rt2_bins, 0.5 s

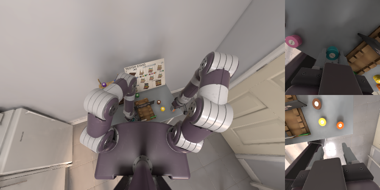R 303 -271 191, 0 0 -100, 34 -94 0, 62. L 250 95 53, 0 -1 -100, 73 -68 0, 40. Base. Head 0 60. Camera 8 -2 918, 50 0 -87, 0 -100 0

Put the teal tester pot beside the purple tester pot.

0 128 129 128 128 128 128 86 200 178 164 128 128 102 162 128 128 128 128 128
